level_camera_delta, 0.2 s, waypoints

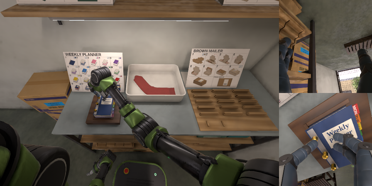R -256 613 437, -1 100 0, 92 1 -40, 29, tips 0 -24 145, 12 23 146, -12 23 146. L -350 1062 89, -48 87 14, -52 -16 -84, 126, tips 0 75 145, 12 -74 147, -12 -74 147. Base. Head 6 53. Camera 1522, 0 80 61, 100 0 0

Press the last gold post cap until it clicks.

R499487500499500498502t500498502i500501500m500500500 L500500500500499500500 B500499500 E500500
